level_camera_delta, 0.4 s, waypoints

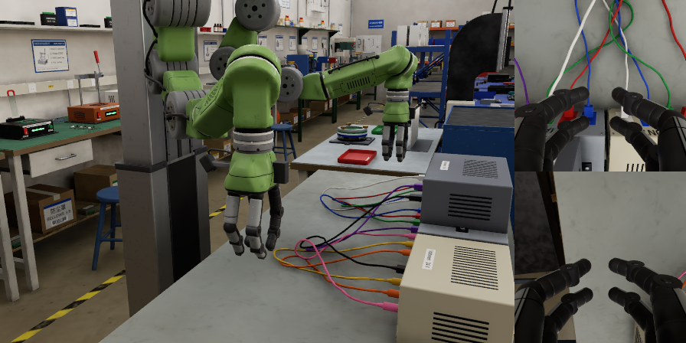R -8 296 691, 0 100 -1, 41 1 91, 18, tips 19 -17 146, 18 17 147, -18 17 146, -18 -17 147. L 380 300 1315, 0 100 -2, 42 1 91, 23, tips 19 19 147, 18 -20 146, -18 -20 147, -18 19 147. Base. Camera 487, 0 25 97, 100 2 0

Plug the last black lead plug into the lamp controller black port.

R500500500500500500501i500500500m500500500r500500500 L489499630501499500500t500501500i500500500m500500500r500500500 B500500500
